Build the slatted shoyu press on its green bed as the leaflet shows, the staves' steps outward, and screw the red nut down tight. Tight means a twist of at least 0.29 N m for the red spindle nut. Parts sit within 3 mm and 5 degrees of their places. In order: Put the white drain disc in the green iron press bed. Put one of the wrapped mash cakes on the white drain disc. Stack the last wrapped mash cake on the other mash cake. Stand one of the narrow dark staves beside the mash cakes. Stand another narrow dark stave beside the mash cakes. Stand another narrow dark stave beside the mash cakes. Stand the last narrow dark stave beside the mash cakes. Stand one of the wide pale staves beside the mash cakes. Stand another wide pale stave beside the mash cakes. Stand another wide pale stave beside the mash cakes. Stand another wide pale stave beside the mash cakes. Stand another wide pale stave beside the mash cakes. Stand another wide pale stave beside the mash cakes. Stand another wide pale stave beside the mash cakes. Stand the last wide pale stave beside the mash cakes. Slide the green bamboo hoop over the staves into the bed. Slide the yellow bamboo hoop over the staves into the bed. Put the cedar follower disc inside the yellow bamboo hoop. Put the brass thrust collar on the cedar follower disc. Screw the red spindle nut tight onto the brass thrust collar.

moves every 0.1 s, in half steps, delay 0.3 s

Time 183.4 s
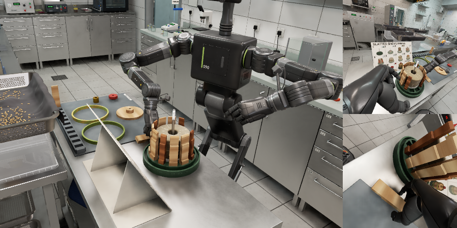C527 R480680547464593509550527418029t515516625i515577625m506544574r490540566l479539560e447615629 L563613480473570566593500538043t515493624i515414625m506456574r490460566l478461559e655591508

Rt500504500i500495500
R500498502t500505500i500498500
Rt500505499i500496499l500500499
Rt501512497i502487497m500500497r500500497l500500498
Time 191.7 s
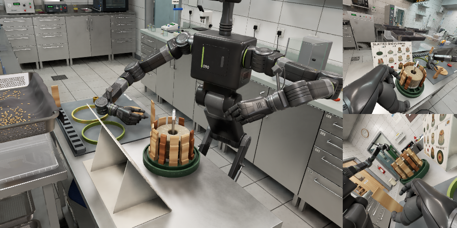C527 R471662571593516532532499405031t515515624i514578625m506543574r490541565l478539560e453631642 L563613480473570566593500538043t515493624i515414625m506456574r490460566l478461559e655591508

R500498502
hold
Ri501501500
Rt500495501i502506502m500501509
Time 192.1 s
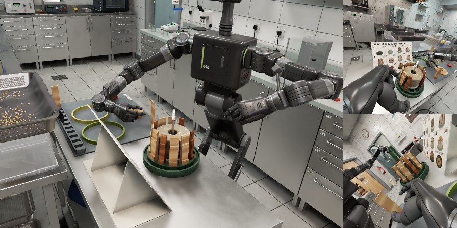C527 R469659571593516532532499405031t515515624i514578625m506543574r490541565l479539560e452629641 L563613480473570566593500538043t515493624i515414625m506456574r490460566l478461559e655591508

Rt500486501i504516501m499509529
Rt500478500i506519500m499537546
Rt500479498i506517499m501559539
Ri505510498m501545520
Ri503506498m501525502
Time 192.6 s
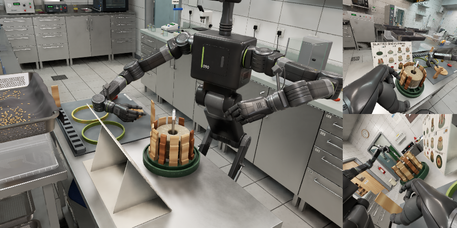C527 R469659571593516532532499405041t515509625i517587627m506544587r490541565l479539560e452629641 L563613480473570566593500538043t515493624i515414625m506456574r490460566l478461559e655591508

Rm500511499
hold
hold
hold
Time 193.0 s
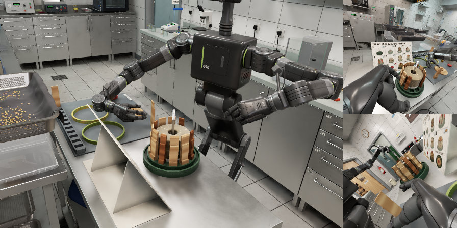C527 R469659571593516532532499405096t515489623i523601626m506601625r490541565l479539560e452629641 L563613480473570566593500538043t515493624i515414625m506456574r490460566l478461559e655591508

B500500503
B499500516
B499500534
B499499551
B498499558
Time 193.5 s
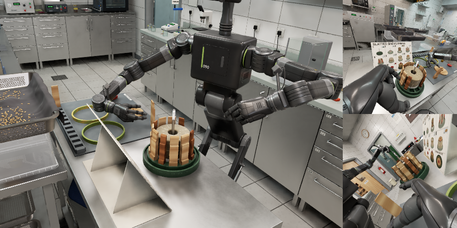C527 R469659571593516532533499405096t515488623i524602626m506606625r490541565l479539560e452629641 L563613480473570566593500538043t515493624i515414625m506456574r490460566l478461559e655591509

B498499557
B498500545
B499500527
hold
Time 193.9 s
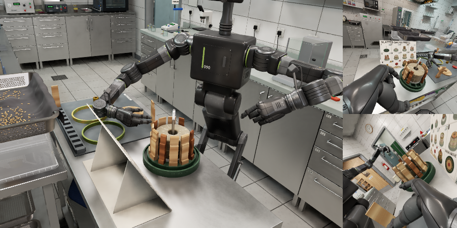C527 R476659559589516543544499410096t515488623i524602626m506606625r490541565l479539560e449629627 L581613481465570562587500549043t515493624i515414625m506456574r490460566l478461559e668590521

hold
hold
R501494504497496505500t500509501i500497500m500494500 B500500501
R503488508491488511500t500515501i500491500m500489500
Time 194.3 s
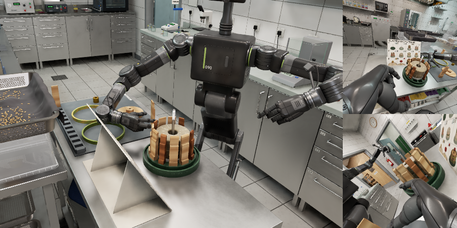C527 R481658552584516551552499415096t515488623i524602626m506606625r490541565l479539560e449629616 L593613484460570558582500557043t515493624i515414625m506456574r490460566l478461559e676591531

R504480514483478521500t500514500i500492499m500488500
R505474520476470528500t500511500i500495498m500488500
R505468524470464532500t500512500i500493499m500488500
R508464525466460533500t500514500i500489500m500488500
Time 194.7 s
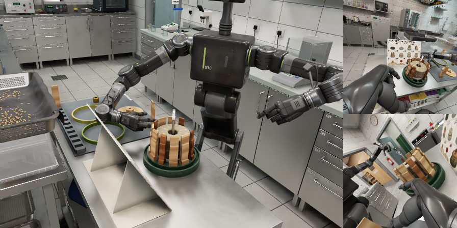C527 R481658552582520554555498417087t515497624i523597627m506600625r490541565l479539560e449628616 L593613483460570558582500557043t515493624i515414625m506456574r490460566l478461559e676591531

R508464527462460531500t500512500i500487500m500488500
R508464529459460528500t500510500i500488500m500488500
R506466531457460526500t500509500i500488500m500488500e482466513
R508466531457458522500t500509500i500488500m500489500e484466514
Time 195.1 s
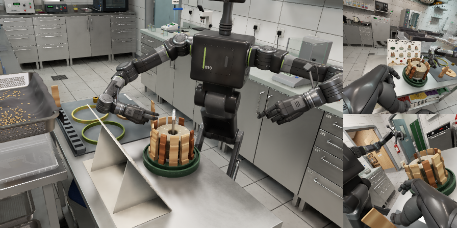C527 R482653556561547564574497432057t515513624i523586625m506585625r490541565l479539560e446622615 L593613483460570558582500557043t515493624i515414625m506456574r490460566l478461559e676591531

R506466531456460520500t500501500i500499500m500498500
R506466531454460516500t501509498i500496499m500495498r500500498l500500498
R505468534453460512500t500502500i500497500m500497500r500500501l501500500
R505468536453460509500t501506499i500495500m500496500r500499500l501500500
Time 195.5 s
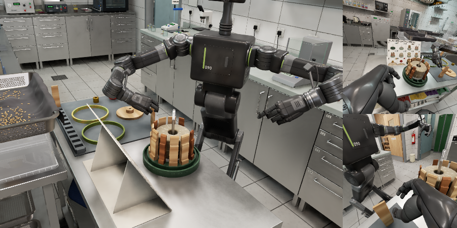C527 R482648562532574559590495457029t515525624i523570625m506569625r490541565l479539560e442615618 L593613483460570559582500557043t515493624i515414625m506456574r490460566l478461559e676591531

R505468536452460505500t500498501i500500501m500500501r500500501l500500501
R505470536452460503500t500502500i500499500m500499500
R503472536451460499500t500497501m500501500
R501474534451460495500i500499500
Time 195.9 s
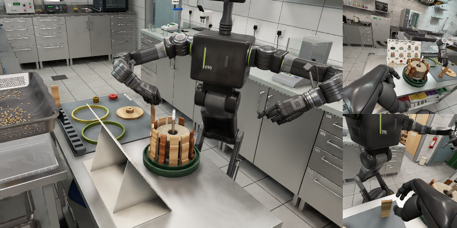C527 R482642567510592537599495486020t515530624i523566625m506565625r490540565l479539559e439611624 L593613483460570559582500557043t515493624i515414625m506456574r490460566l478461559e676590531

R498478533455462492500
R498486531460466491500
R499504520473476492500
R499522510487488496500
